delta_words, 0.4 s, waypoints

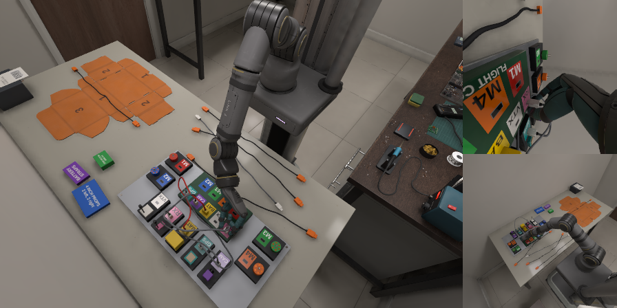R 21 655 213, -39 72 -58, 76 -11 -64, 10, tips 13 23 104, 12 56 105, 6 36 60. Base. Camera 696, 4 82 58, 100 -5 0

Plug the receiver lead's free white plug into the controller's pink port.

R up 15 ccw 4 tipright 2 open 1t500500500i500499500m499501502
